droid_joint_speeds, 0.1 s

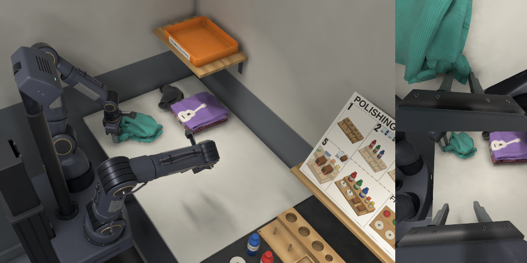R joints 8 4 2 100 15 78 -100, 385 -196 200, 0 57 -82, 100 0 0, 60. L joints -15 7 -12 136 -33 41 -12, 296 228 15, 4 4 -100, -64 -77 -5, 36. Torso joints 400. Base. Camera -161 -1042 1404, 40 57 -72, 83 -55 3

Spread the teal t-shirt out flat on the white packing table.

[0.00, 0.00, 0.00, 0.00, 0.00, 0.00, 0.00, 0.46, 0.02, -0.02, -0.02, 0.02, -0.03, -0.05, 0.00, 0.76, 0.000, 0.000, 0.000, 0.00]
